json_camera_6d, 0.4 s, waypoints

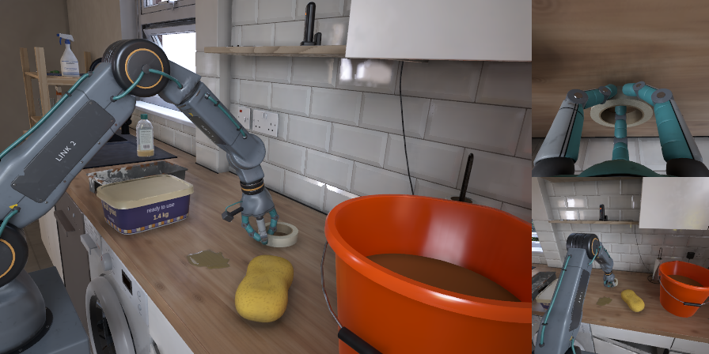R -6 163 987, 17 88 44, -14 -43 89, 15, tips 0 -14 146, 13 5 145, -15 10 147. Camera 461, 5 -96 -29
{"arm": {"position": [-0.006, 0.163, 0.987], "rotation": [-0.976, 0.213, -0.051, -0.140, -0.425, 0.894], "gripper": 0.015, "thumb": [0.000, -0.014, 0.146], "index": [0.013, 0.005, 0.145], "middle": [-0.015, 0.010, 0.147]}}

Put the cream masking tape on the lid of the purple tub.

{"arm": {"position": [-0.012, 0.153, 0.985], "rotation": [-0.975, 0.214, -0.050, -0.140, -0.426, 0.894], "gripper": 0.000, "thumb": [0.000, -0.006, 0.142], "index": [0.004, 0.006, 0.142], "middle": [-0.002, 0.001, 0.139]}}
